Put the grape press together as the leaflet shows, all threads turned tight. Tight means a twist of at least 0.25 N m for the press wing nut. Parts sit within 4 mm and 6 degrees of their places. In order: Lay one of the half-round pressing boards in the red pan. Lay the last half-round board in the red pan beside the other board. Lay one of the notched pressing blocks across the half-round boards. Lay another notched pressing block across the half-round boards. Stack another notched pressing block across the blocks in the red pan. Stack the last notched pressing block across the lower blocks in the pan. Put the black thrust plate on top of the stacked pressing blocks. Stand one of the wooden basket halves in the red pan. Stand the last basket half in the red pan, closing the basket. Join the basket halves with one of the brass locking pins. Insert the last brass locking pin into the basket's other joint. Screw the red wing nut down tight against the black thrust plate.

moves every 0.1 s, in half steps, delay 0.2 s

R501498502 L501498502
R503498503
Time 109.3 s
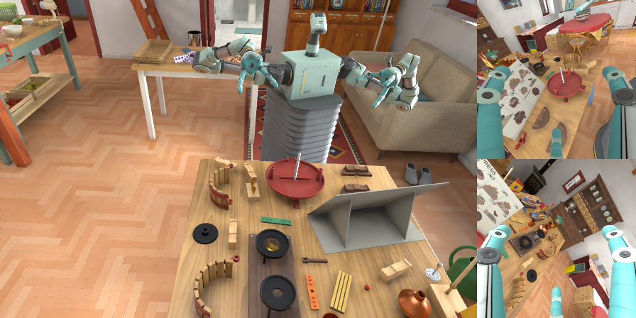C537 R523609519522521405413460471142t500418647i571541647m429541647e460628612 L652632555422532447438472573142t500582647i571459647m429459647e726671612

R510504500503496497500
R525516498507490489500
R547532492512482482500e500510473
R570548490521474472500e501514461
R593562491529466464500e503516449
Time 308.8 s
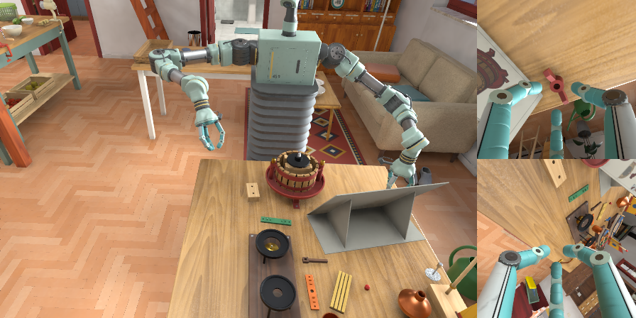C537 R482668489530577444537436433024t500480646i517510646m483510647e418616576 L679717491500600500490500599051t500534646i529483646m471483646e687651562

L500514502
L500532502
L500544502
L500550502
L500544502
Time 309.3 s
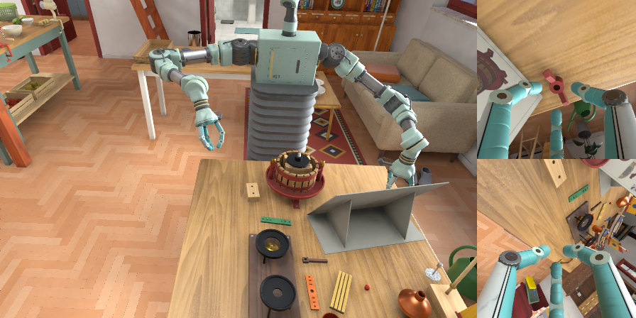C537 R482668489530577444537436433024t500480646i517510646m483510647e418616576 L679719492500600500490500599051t500534646i529483646m471483646e687652561

L500538502
L500524502
hold
hold
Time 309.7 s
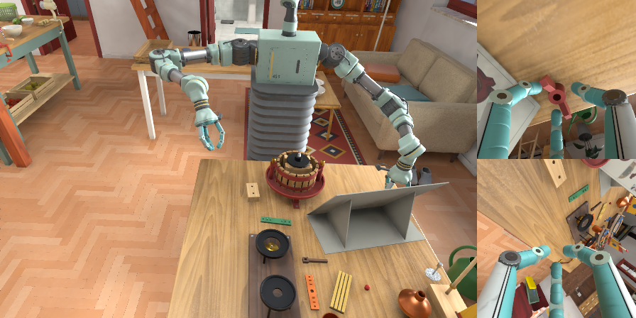C537 R482668489530577444537436432024t500480646i517510646m483510647e418616576 L679726492500600500490500599051t500534646i529483646m471483646e685656561

hold
hold
Lt500496500i497501500m503502500
Lt500495500i496502500m504503500
hold
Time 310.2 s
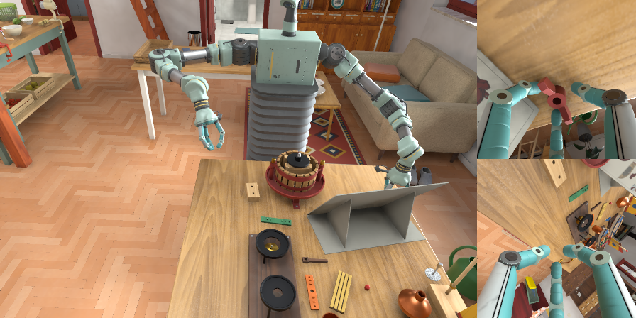C537 R482668489530577444537436433024t500480646i517510646m483510647e418616576 L679728492500600500490500599051t500534646i529483646m471483646e684657561

Lt500495500i497502500m504502500
Lt500495500i497502500m504502500
Li497502500m504502500
Lt500495500i497502500m504502500
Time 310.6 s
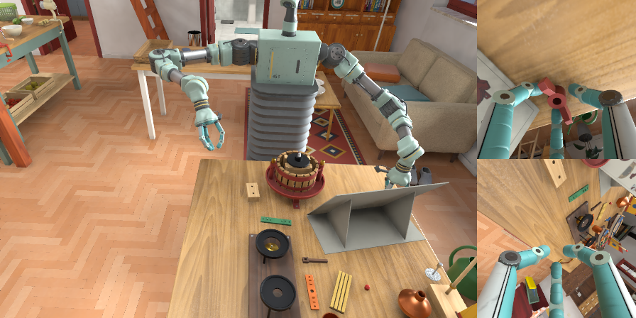C537 R482668489530577444537436433024t500480646i517510646m483510647e418616576 L679728491500600500490500599042t500528646i526485646m475486646e684657561

Lt500496500i497502500m504502500
Lt500496500i497502500m504502500
Lt500501500i497502500m504503500
Lt500501500i496502501m504503500
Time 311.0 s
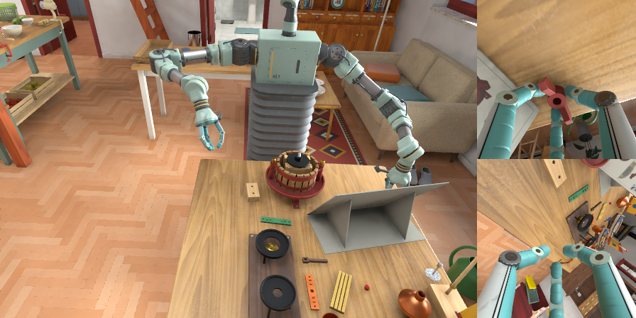C537 R482668489530577444537436433024t500480646i517510646m483510647e418616576 L679728492500600500490500599032t500522647i522487646m480488647e684657561

Lm505503500
Lt500494498i494503498m507504497
Lt500483492i482510489m519511488
Lt500474486i473516480m527517479
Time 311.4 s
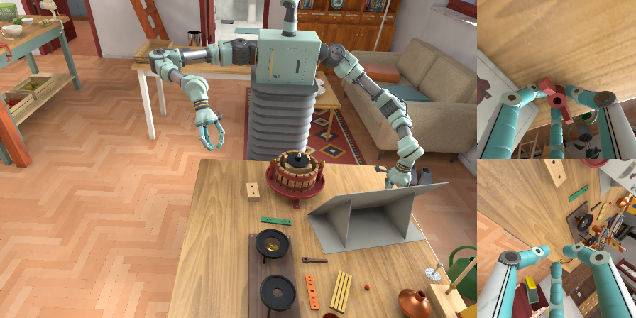C537 R482668489530577444537436433024t500480646i517510646m483510647e418616576 L679728491500600500490500599028t500523647i519489647m483490647e684656561

Lt500479489i478513485m523514484
Lt500480490i479513486m522513485
hold
hold
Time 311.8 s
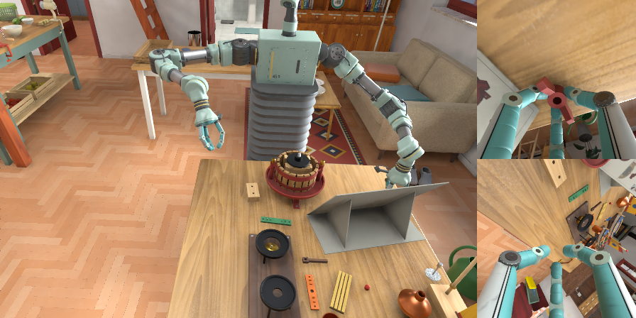C537 R482668489530577444537436433024t500480646i517510646m483510647e418616576 L679728492500600500490500599022t500520646i516490645m485492645e684657561

hold
hold
L500494500
hold
Li480514486
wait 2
L497472503
L491446504500504500500
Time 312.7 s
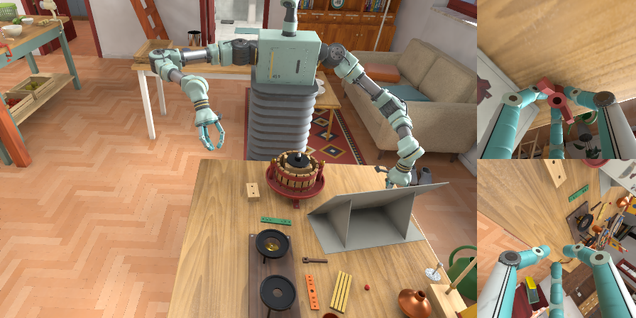C537 R482668489530577444537436433024t500480646i517510646m483510647e418616576 L679728491500600500490500599022t500521646i516490645m486491645e684656561

L472414506500512500500
L449394509500524500500e518466494
L425386511500538500500t500477488i477516484m525514483
L409386514500548500500t500474486i474518481m528516480
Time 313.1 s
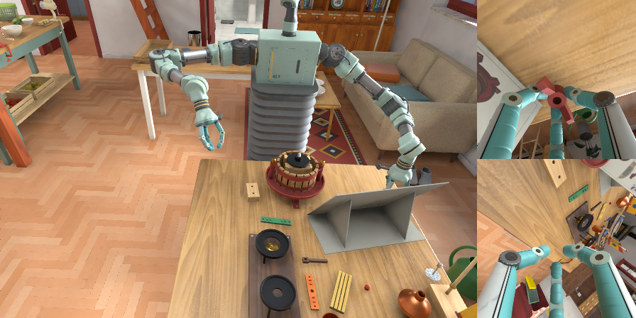C537 R482668489530577444537436432024t500480646i517510646m483510647e418616576 L677722491500600500491500600022t500521646i516490645m486491645e686654561

L394394516500556498500t500472484i471520477m530518476
L383402518502560499500
L377410519502562499500
L373416518502562500500
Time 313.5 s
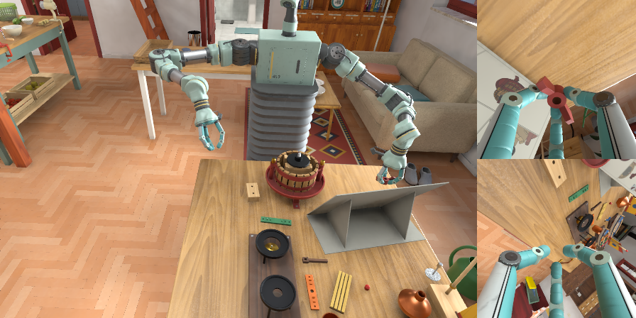C537 R482668489530577444537436433024t500480646i517510646m483510647e418616576 L665706493500600499513501599021t500520645i516490645m486491645e688648560

L370422519502564500500
L366428520502566500500e456484426
L366432520502566500500e447482420
L362436519502566500500e437484416
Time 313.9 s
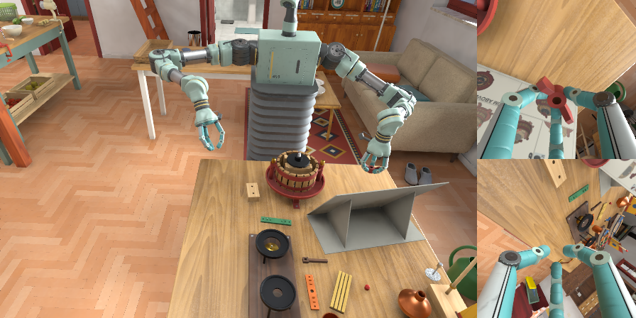C537 R482668489530577444537436432024t500480646i517510646m483510647e418616576 L646693495501600500545500589021t500520645i516490645m486491645e686644552

L362440519500566500500
L358444520500568500500
L358450520500568500500
L357454522502568500500
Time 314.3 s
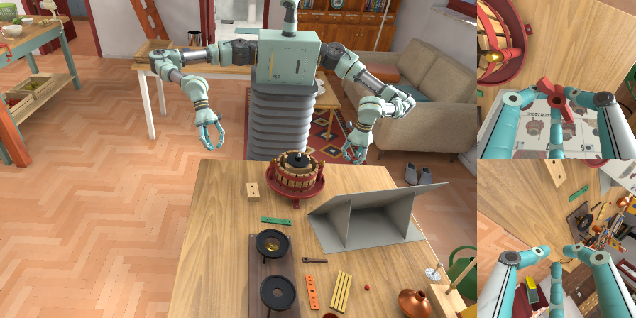C537 R482668489530577444537436432024t500480646i517510646m483510647e418616576 L625683497501600500573499568021t500520645i516490645m486491645e677641540

L358462520502568500500
L360466521502566500500e391468421
L368476521502564500500e391470432
L377482519502558500500
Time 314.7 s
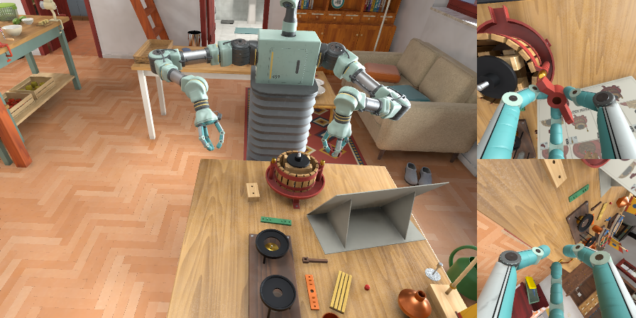C537 R482668489530577444537436432024t500480646i517510646m483510647e418616576 L603676500501600500592498538021t500520645i516490645m486491645e664636526

L389494517502552500500
L402504516500542500500
L423514513500530500500
L444518510
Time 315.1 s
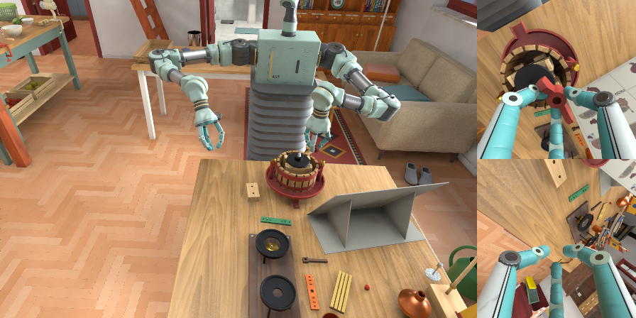C537 R481668489531577444537436432024t500480646i517510646m483510647e418616576 L582674502502600501600498507021t500520645i516490645m486491645e648632516

L468514507t500472483i472521477m530517477
hold
hold
hold
